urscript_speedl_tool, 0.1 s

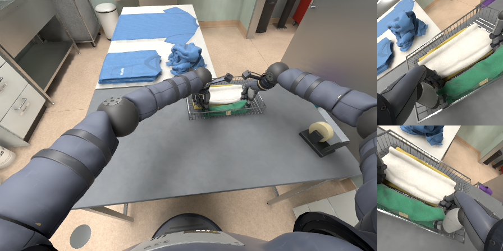R 272 561 536, -12 96 -24, -4 24 97, 26, tips 15 26 125, 21 68 125, 4 68 125, -12 68 121, -28 70 109. L 81 564 515, 16 96 -23, 9 -24 -97, 26, tips 15 -26 124, 21 -67 125, 4 -68 125, -13 -68 122, -28 -70 109. Base. Head -6 54. Camera 1442, 0 81 58, 100 0 0

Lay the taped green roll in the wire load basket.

speedl(in_tool([0.008, -0.018, -0.058, -0.04, -0.01, -0.04]), a=5) # right
rq_move(185) # right
set_thumb([0.000, 0.000, 0.000]) # right
set_index([0.000, 0.000, 0.000]) # right
set_middle([0.000, 0.000, 0.000]) # right
set_ring([0.000, 0.000, 0.000]) # right
set_little([0.000, 0.000, 0.000]) # right
speedl(in_tool([0.006, 0.018, -0.062, 0.06, -0.01, 0.02]), a=5) # left
rq_move(186) # left
set_thumb([0.000, 0.000, 0.000]) # left
set_index([0.000, 0.000, 0.000]) # left
set_middle([0.000, 0.000, 0.000]) # left
set_ring([0.000, 0.000, 0.000]) # left
set_little([0.000, 0.000, 0.000]) # left
set_base([0.000, 0.000, 0.00])
set_head([0.00, 0.00])
